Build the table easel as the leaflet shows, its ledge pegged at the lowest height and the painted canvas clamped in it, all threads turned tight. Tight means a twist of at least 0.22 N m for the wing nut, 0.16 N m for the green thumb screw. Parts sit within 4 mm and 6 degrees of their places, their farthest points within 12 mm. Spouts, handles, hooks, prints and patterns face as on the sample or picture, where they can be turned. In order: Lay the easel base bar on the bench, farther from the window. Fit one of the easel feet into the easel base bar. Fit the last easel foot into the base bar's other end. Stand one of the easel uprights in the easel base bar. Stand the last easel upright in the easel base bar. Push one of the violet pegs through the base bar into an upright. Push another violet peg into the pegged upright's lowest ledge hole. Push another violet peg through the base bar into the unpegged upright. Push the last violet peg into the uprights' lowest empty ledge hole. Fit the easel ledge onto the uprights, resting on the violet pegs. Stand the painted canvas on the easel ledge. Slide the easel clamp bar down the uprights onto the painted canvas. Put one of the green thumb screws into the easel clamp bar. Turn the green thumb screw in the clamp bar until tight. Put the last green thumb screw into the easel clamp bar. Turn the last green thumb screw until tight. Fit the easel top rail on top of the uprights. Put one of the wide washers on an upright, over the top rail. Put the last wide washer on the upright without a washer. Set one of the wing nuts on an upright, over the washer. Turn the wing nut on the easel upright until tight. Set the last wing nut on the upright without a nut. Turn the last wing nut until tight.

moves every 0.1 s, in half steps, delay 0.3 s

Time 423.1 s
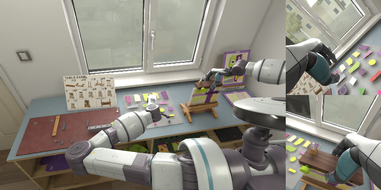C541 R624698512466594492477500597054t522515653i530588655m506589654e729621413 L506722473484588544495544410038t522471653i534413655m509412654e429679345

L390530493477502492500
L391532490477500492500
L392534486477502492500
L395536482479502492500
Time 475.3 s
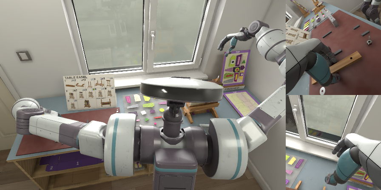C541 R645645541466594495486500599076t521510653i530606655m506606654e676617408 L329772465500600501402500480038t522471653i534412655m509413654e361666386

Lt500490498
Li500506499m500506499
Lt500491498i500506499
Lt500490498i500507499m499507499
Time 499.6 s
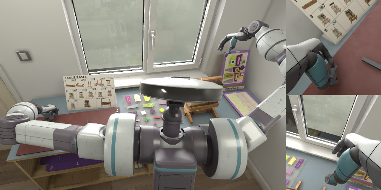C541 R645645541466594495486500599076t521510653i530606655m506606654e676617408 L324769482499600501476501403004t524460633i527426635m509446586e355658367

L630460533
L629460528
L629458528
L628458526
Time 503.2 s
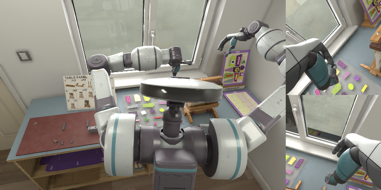C541 R645644541466594495486500599076t521510653i530606655m506606654e676616407 L562676507499600500480500402004t524460633i527426635m509446586e445631462

L632494500502498501500
L613524501
L586550502
L545558504
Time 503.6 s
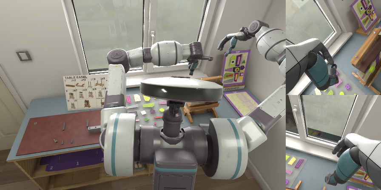C541 R645644541466594495486500599076t521510653i530606655m506606654e676616407 L586670506499600500480500402004t524460633i527426635m509446586e466627464

L514548504e510522503
L497528503
L496510501
hold
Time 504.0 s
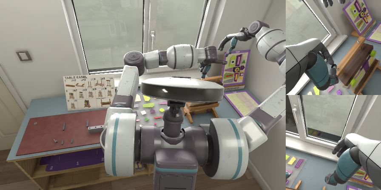C541 R645645541466594495486500599076t521510653i530606655m506606654e676616407 L605678506498600500481500402004t524460633i527426635m509446586e485632464

hold
hold
hold
hold
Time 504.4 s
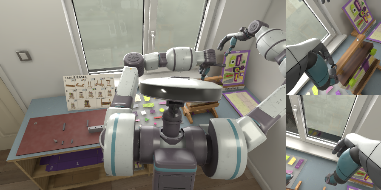C541 R645644541466594495486500599076t521510653i530606655m506606654e676617408 L605681506499600501481501402004t524460633i527426635m509446586e484633465

L498500501
hold
L500500500500498500500
hold
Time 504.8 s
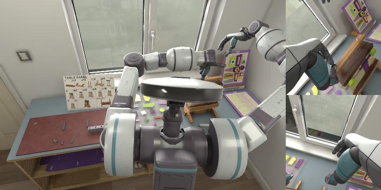C541 R645645541466594495486500599076t521510653i530606655m506606654e676617408 L605681507499600501481501402004t524460633i527426635m509446586e484633465

hold
L501502504502500499500
L501502504503500497500
L499504504
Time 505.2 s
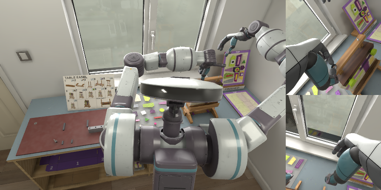C541 R645645541466594495486500599076t521510653i530606655m506606654e676617408 L605681507499600501481501402004t524460633i527426635m509446586e484633465

L499506502
L500508500
L500508500
L500508500
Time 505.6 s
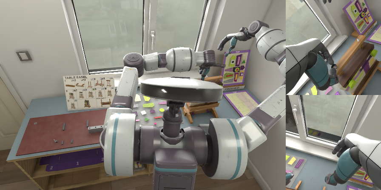C541 R645645541466594495486500599076t521510653i530606655m506606654e676617408 L605682507500600502481502402004t524460633i527426635m509446586e484634465

L500508500
hold
hold
hold
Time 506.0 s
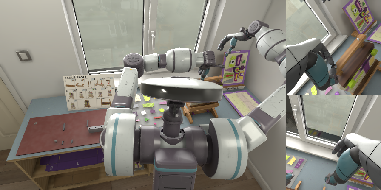C541 R645645541466594495486500599076t521510653i530606655m506606654e676617408 L605683507500600502482502402004t524460633i527426635m509446586e484634465

L500496500
L500488500
hold
L500494500
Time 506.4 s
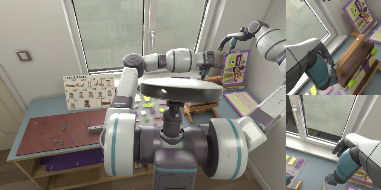C541 R645645541466594495486500599076t521510653i530606655m506606654e676617408 L605684507501600502481502402004t524460633i527426635m509446586e484635465

hold
hold
hold
hold
L498500499501500496500
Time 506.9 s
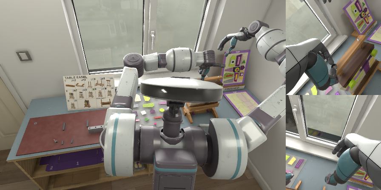C541 R645645541466594495486500599076t521510653i530606655m506606654e676617408 L605682507500600502482502402004t524460633i527426635m509446586e484634465

L496500499500500494500
L496502501
L498506499
L500508500
L502508501
L502508501
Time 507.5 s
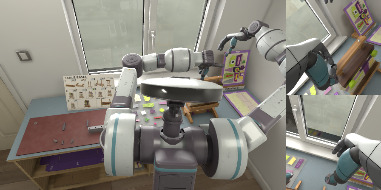C541 R645645541466594495486500599076t521510653i530606655m506606654e676617408 L605682507503600502482503402004t524460633i527426635m509446586e482635465

L500508500
hold
hold
hold
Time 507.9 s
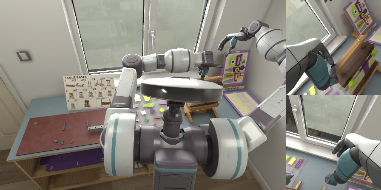C541 R645645541466594495486500599076t521510653i530606655m506606654e676617408 L605684507503600502482503402004t524460633i527426635m509446586e482636465

L500496500e496492499
L500488500e501486498
L500488500
hold
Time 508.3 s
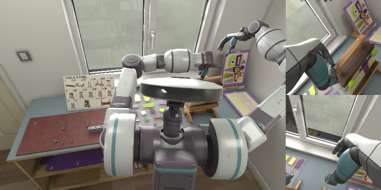C541 R645645541466594495486500599076t521510653i530606655m506606654e676617408 L605684507503600502482503402004t524460633i527426635m509446586e482636465

hold
hold
L500498500501500498500
L498500499501500496500
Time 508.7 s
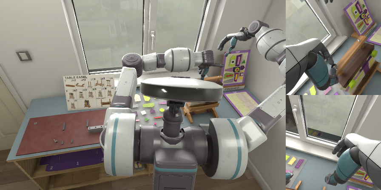C541 R645645541466594495486500599076t521510653i530606655m506606654e676616408 L605682507503600502482503402004t524460633i527426635m509446586e482634465

L498502499
L498506499
L498506499
L499508502
L499508502
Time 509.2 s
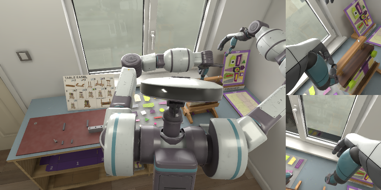C541 R645645541466594495486500599076t521510653i530606655m506606654e676616407 L604682507505600503482503402004t524460633i527426635m509446586e481635465

L500508500
hold
hold
hold
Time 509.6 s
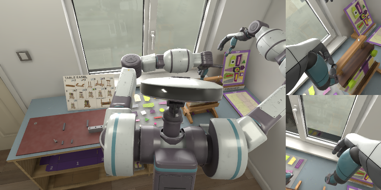C541 R645645541466594495486500599076t521510653i530606655m506606654e676616407 L604684507505600502482503402004t524460633i527426635m509446586e481636465

hold
hold
hold
L501500498
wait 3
L502502501
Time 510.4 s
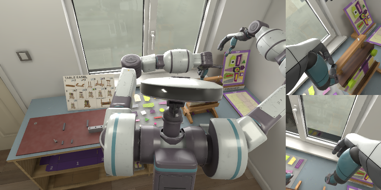C541 R645645541466594495486500599076t521510653i530606655m506606654e676616407 L604684507505600503482503402004t524460633i527426635m509446586e481636465

L502506501
L501508502499502498500
L501508502t500499500
Li500501500
Lt500501500i500499500
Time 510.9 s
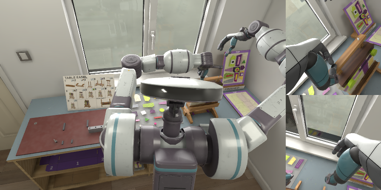C541 R645645541466594495486500599076t521510653i530606655m506606654e676616407 L605685507505600502482503402004t524460633i527426635m509446586e481636465

hold
Lt500501500i500498500
Lt500503500i499495500m500500502
Lt500507500i499492500m500500505
